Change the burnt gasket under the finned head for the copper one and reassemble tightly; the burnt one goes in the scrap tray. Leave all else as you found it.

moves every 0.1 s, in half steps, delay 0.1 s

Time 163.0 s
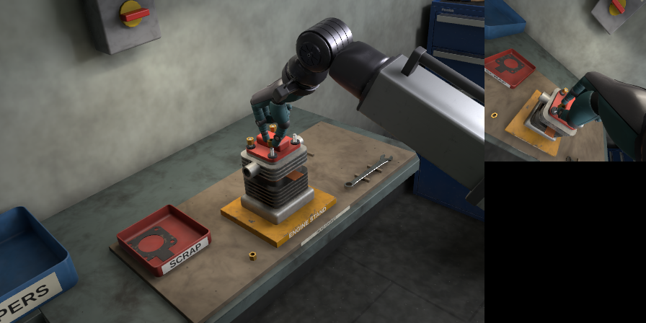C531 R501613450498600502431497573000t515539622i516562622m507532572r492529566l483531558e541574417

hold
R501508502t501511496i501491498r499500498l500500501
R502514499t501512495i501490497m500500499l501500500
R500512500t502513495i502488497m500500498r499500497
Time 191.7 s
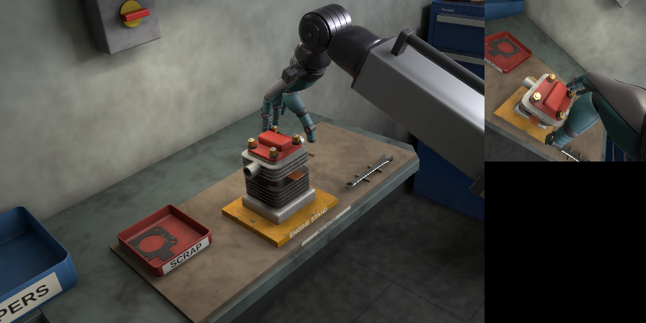C531 R509617461509599489431514571093t515490622i522607618m508610621r488608618l472602598e543573433

R581500480i495490504m499498501
R565500444i499497501r500501500
R542502429
R493500424i501501499
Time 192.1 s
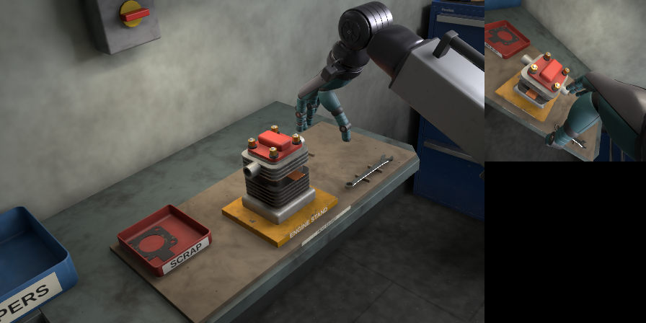C531 R525617460509599490432514572093t515490622i520602619m504605623r487605620l472602598e557574430

R444500427
R422500428
R415500426m503502499
R413500427m502502499r502503499
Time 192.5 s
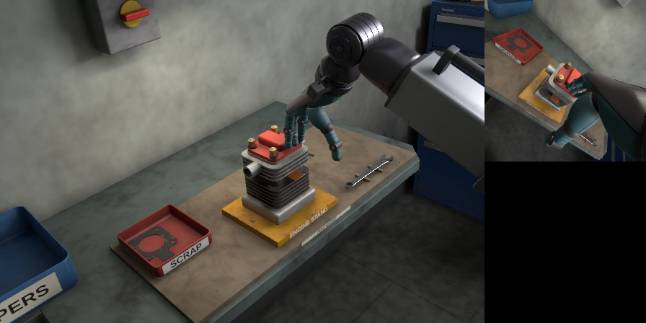C531 R516617441509599490433514573093t515490622i521603619m503604623r486604620l472602598e551574416

R417500437
R421500482
R419502525m501501500
R437500562
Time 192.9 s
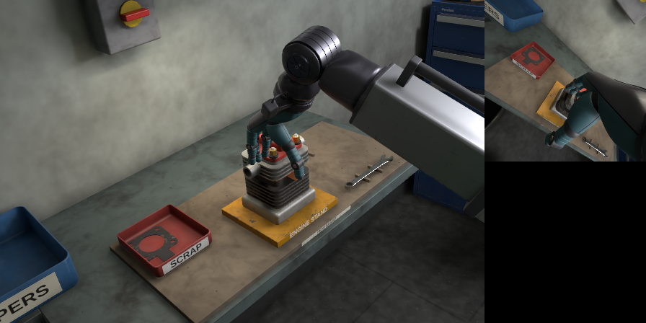C531 R498617432510599490433514573093t515490622i521603619m504605622r487605620l472602598e536574407

R460500577
R511500580
R558500576
R584500573r499502499
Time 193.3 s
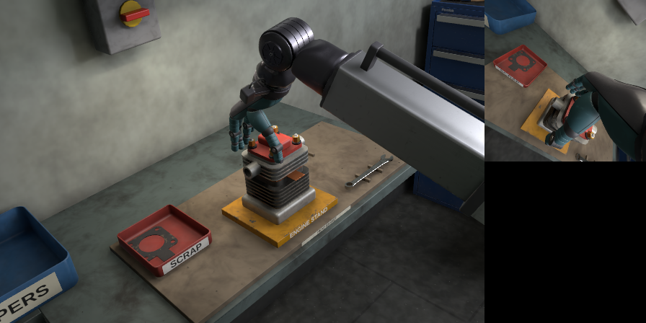C531 R494617447510599489432515572093t515490622i521603619m504605623r491608618l472602598e528573420

R591500575r498497501
R592500576m498497501
R589500566i498496501
R586500526
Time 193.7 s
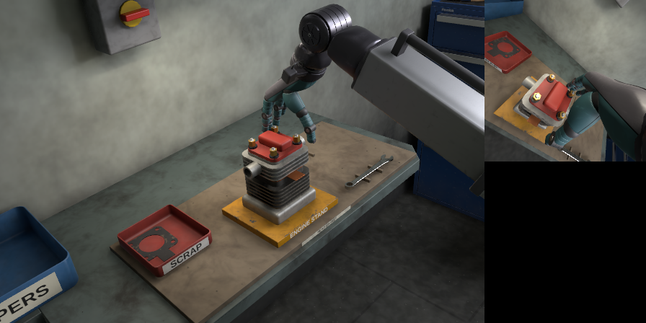C531 R511617463509599489431514571093t515490622i523607618m506610622r488607619l472602598e543573433

R581500483i495491503
R563500445
R542502426i500500501
R494500423
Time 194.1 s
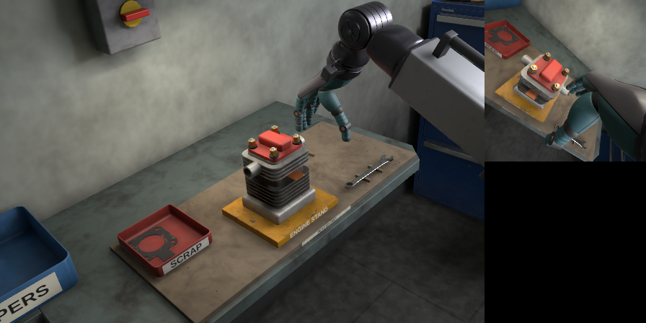C531 R526617458509599490432514572093t515490622i521602619m504605623r488606619l472602598e557574431

R444500427
R420500429
R414500429m502504499
R412502426r506504499
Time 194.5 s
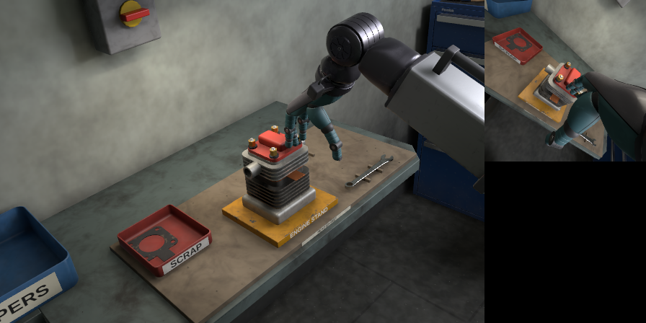C531 R516617442509599490433514573093t515490622i521603619m503604623r485603620l471601598e551574416

R417500437
R419500480m502506499
R419502525m501501500
R437500562
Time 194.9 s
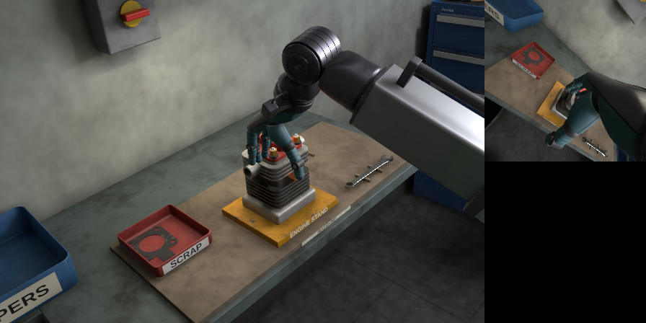C531 R498617432510599490433514573093t515490622i521603619m504605623r487605620l472602598e536574407

R462498578
R511498580
R558500576
R583500574r499502499
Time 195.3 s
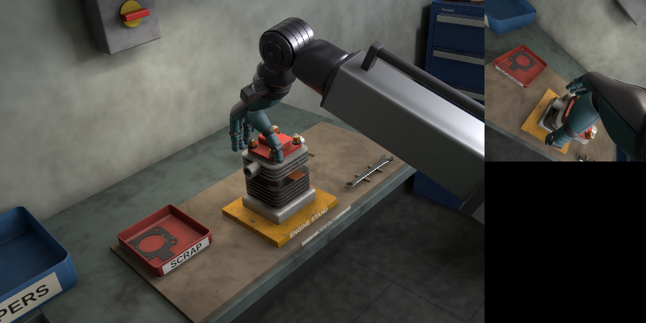C531 R494617447510599489432514572093t515490622i521603619m504605623r491608618l472602598e528573420

R591500575r497497501
R592500576
R588500564
R583500526i499496501m497494501
